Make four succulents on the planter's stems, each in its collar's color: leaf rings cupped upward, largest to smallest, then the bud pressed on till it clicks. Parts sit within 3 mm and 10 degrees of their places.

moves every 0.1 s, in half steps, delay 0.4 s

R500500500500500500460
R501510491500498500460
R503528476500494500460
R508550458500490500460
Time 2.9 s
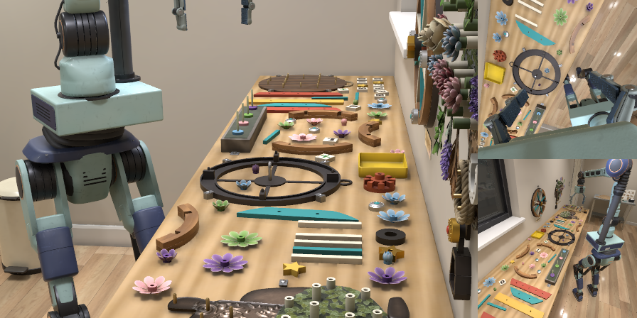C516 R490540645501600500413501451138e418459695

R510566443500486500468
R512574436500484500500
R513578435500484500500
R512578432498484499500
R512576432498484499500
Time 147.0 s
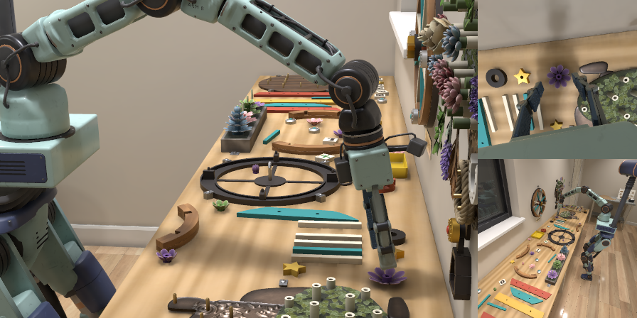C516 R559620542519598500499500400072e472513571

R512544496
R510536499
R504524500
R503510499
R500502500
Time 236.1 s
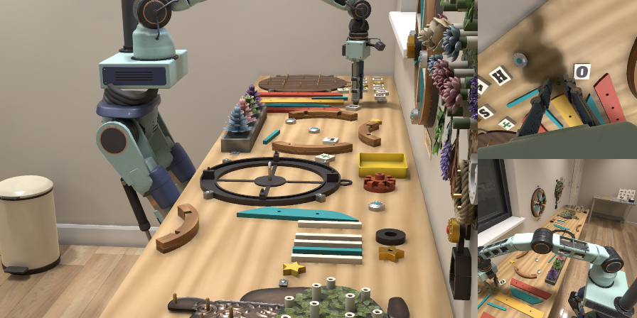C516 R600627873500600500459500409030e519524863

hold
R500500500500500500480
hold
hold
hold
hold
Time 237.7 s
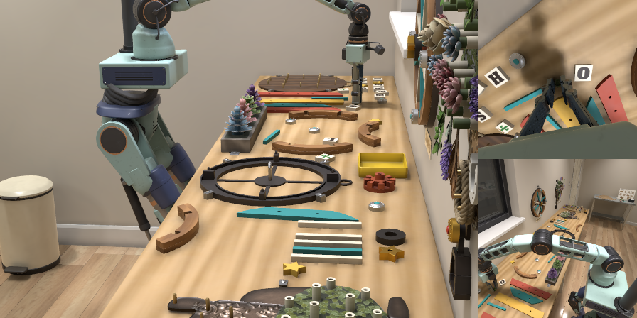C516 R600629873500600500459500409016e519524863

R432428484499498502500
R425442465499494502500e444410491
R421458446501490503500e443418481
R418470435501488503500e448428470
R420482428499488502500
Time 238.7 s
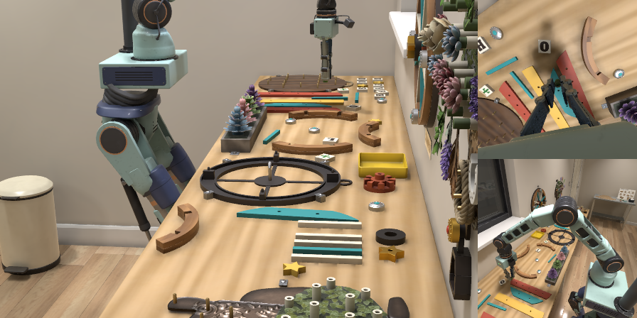C516 R568605857501600500468501405016e494482856

R424488426499488502500
R424488426499486502500
R423488428499486502500
R424488426499486502500
R423490428501486503500
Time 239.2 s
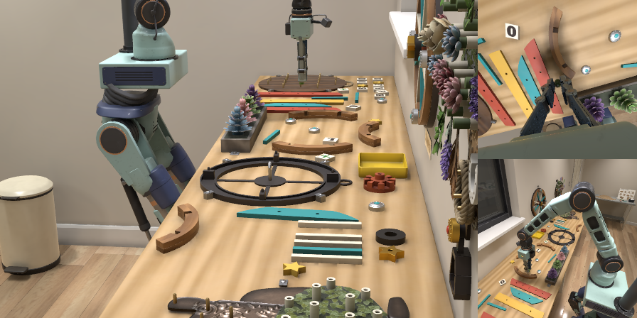C516 R547602837501600500480501402016e481471845

R424490429499488502500
R426488430499488502500
R429488432499488502500
R442492445499490502500
R460496463499492502500
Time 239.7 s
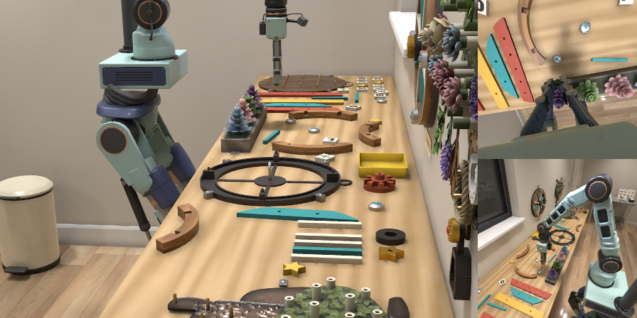C516 R527599817501600501494501400016e467465837

R483498482
R494500494
hold
hold
R488512500
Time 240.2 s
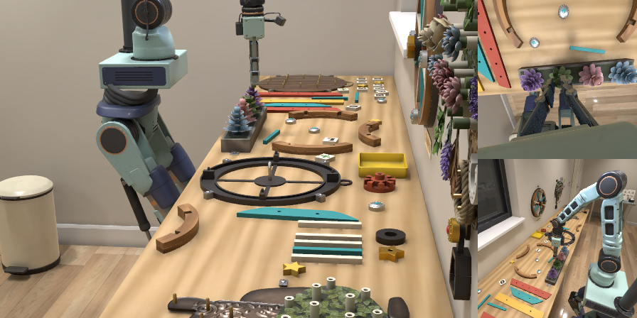C516 R512596803501600500503500400016e459462834

R478524501
R483524501
R493518500
R501514498
R502512501
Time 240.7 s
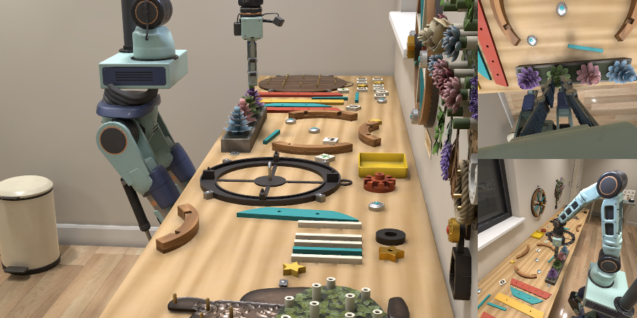C516 R509599803501600500503500400016e460462833

R502510501
R500510500
R500508500
hold
hold
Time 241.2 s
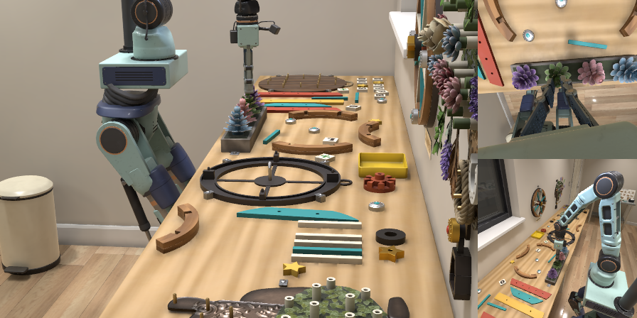C516 R508602803500600500503500400016e463463833

hold
R500506500
R500510500
R500512500
R502514501
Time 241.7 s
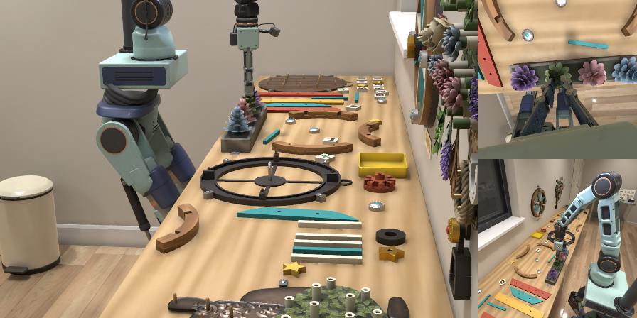C516 R508604803500600500503500400016e464464832

hold
hold
R502506501
R502500501
R502498501
hold
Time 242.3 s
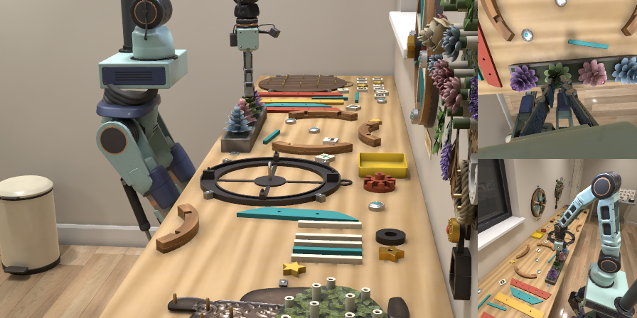C516 R508604802500600500503500400016e464464832

hold
R500500500
hold
hold
hold
R500500500500500500514
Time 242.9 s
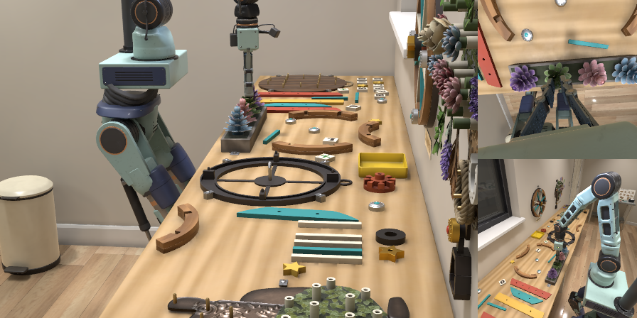C516 R508604802500600500503500400016e464464832

hold
hold
hold
hold
hold
R502470501
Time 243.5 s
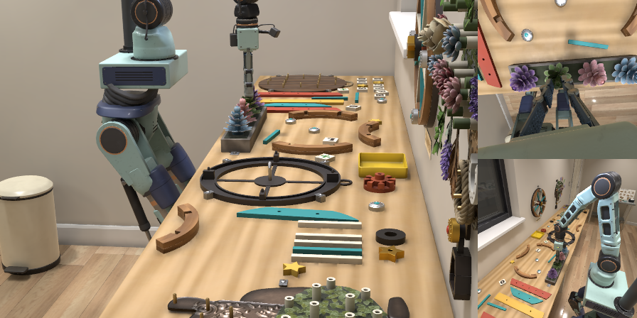C516 R508604802501600500503500400030e464464832

R507438500500500500540
R524416496
R544412490
R546430491
R535452493
R519476496
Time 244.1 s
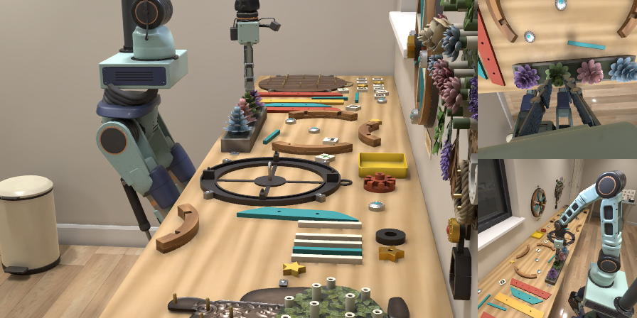C516 R509595802501600500503500400037e456461835

hold
hold
hold
hold
hold
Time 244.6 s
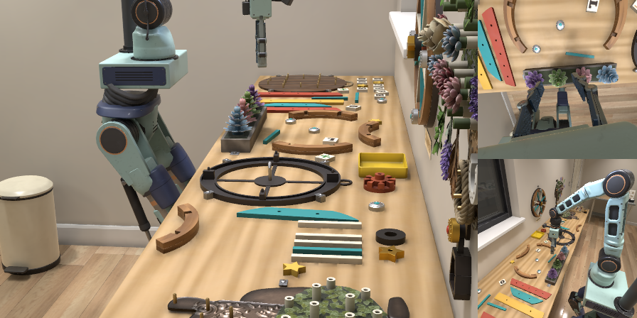C516 R518581801500600500503500400070e454461835

hold
hold
hold
hold
hold
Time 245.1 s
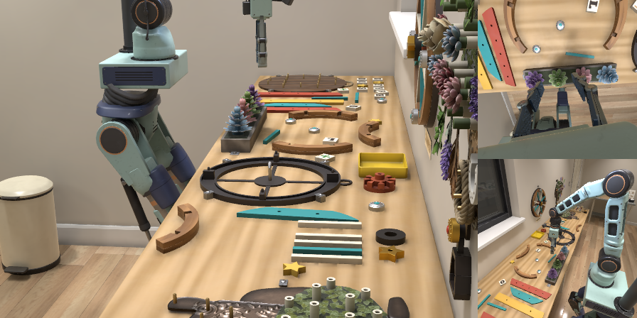C516 R518582801501600500503500400070e454461835

hold
hold
hold
hold
hold
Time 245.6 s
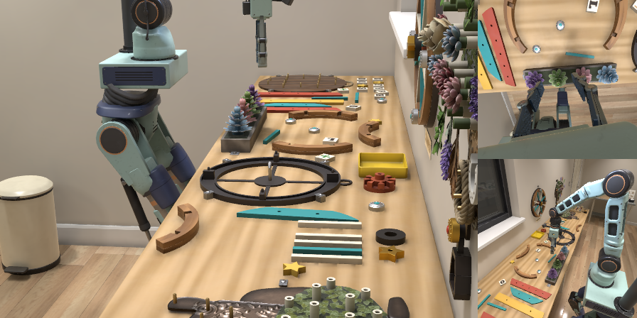C516 R518582801501600500503500400070e454461835

done
